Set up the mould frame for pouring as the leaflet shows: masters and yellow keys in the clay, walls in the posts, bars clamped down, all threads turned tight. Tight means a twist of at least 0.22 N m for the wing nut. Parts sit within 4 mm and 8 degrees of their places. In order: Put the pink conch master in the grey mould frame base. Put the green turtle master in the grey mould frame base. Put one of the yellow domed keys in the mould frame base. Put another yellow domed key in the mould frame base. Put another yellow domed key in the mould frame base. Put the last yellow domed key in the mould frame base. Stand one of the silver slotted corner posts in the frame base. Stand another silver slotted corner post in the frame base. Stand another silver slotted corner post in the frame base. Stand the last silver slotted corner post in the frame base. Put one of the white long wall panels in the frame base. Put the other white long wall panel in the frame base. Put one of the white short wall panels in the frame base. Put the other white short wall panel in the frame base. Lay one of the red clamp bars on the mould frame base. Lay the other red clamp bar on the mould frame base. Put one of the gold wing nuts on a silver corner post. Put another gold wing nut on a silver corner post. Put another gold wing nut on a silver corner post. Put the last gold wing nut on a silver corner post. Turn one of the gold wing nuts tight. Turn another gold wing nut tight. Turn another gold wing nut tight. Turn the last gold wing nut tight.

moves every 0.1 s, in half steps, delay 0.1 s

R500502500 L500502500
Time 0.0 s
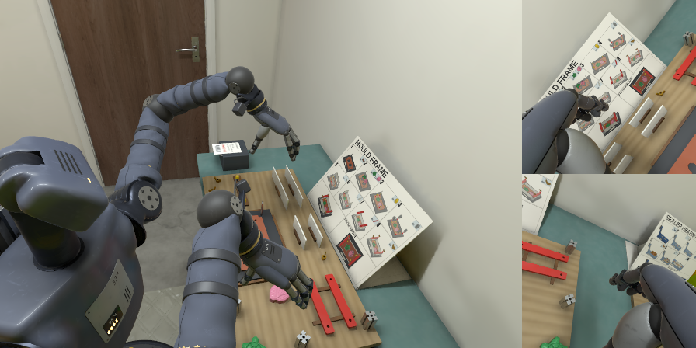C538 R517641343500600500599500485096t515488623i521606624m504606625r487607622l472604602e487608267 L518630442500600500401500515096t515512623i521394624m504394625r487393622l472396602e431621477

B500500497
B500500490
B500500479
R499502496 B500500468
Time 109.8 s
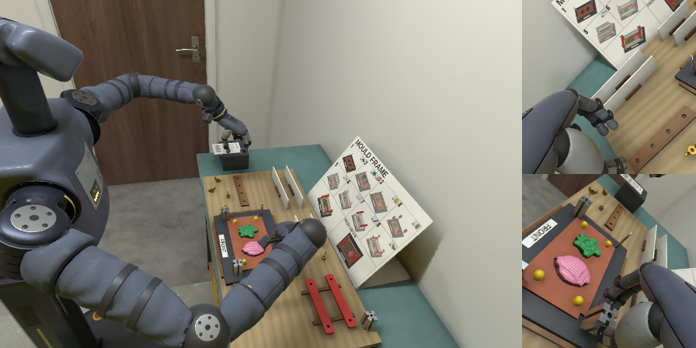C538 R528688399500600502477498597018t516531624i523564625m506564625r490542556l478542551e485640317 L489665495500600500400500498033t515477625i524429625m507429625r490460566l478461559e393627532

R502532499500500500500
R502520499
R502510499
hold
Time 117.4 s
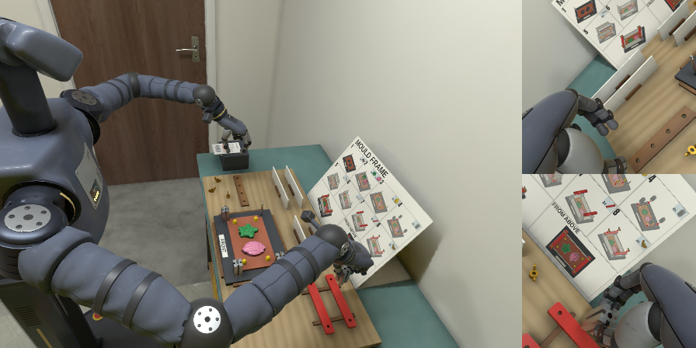C538 R565678385503600501582497558018t515530624i523564625m506563625r490541557l478542551e487629314 L489665495500600500400500498033t515477625i524429625m507429625r490460566l478461559e393627532

R434494588500454500500e508500524
R435494587500454500500e510500530
R435494587501456502500e512502539
R434494588501456502500e511504544
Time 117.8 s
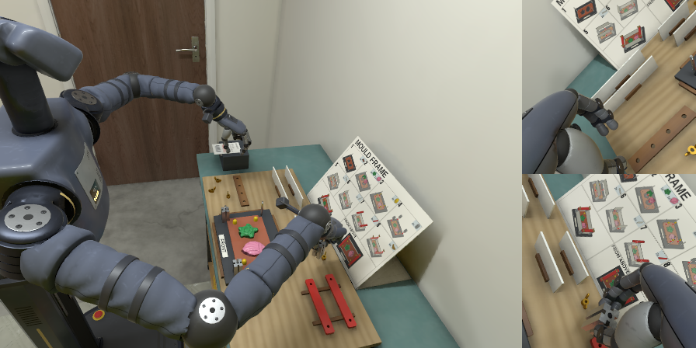C538 R551676404503600501558497582018t515530624i523564625m506563625r490543556l478542551e489630321 L489665495500600500400500498033t515477625i524429625m507429625r490460566l478461559e393627532

R435492587500456500500e511500547
R434492585500456500500
R435492587500456500500
R435492587500456500500
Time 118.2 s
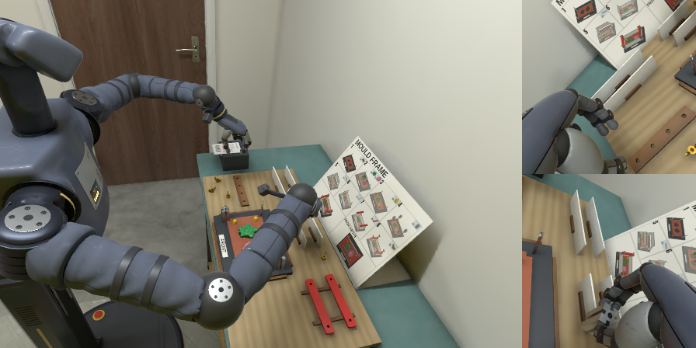C538 R536674423502600502528498596018t515530624i523564625m506563625r490543556l478542551e491631332 L489665495500600500400500498033t515477625i524429625m507429625r490460566l478461559e393627532

R435492587501456502500
R436494584501456502500
R439498581500458500500e497492575
R446502571500464500500
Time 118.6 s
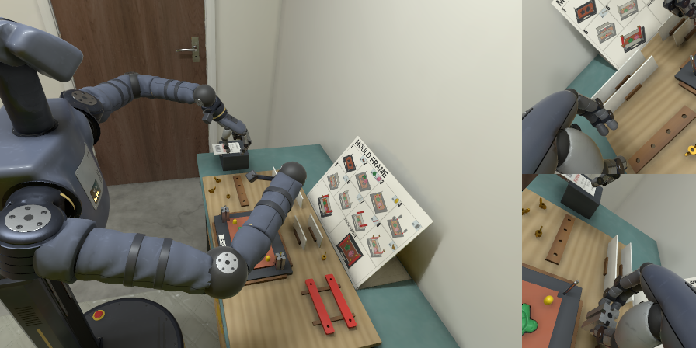C538 R523672442501600503495497600018t515530624i523564625m506563625r490543556l478542551e491631349 L489664495500600500400500498033t515477625i524429625m507429625r490460566l478461559e393627532

R461508552500474500500
R476514531500484500500
R490510513
hold
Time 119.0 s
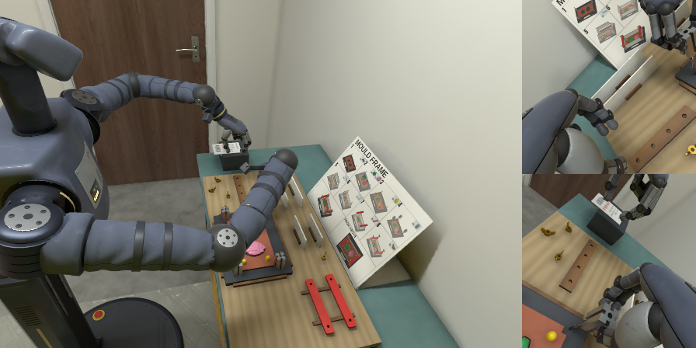C538 R515674452501600502477498597018t515530624i523564625m506563625r490543556l478542551e490632357 L489665495500600500400500498033t515477625i524429625m507429625r490460566l478461559e393627532

hold
hold
R500502500500498500500
R500506497501496502500
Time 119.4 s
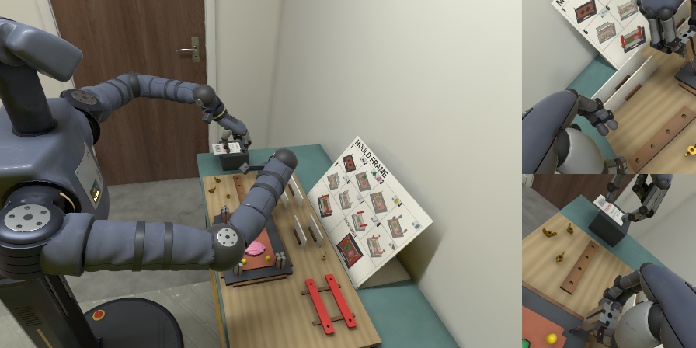C538 R515674452501600502477498597018t515530624i523564625m506563625r490543556l478542551e490632357 L489664495500600500400500498033t515477625i524429625m507429625r490460566l478461559e393627532

R499510496501496504500
R500512497
R500510500
R500510500
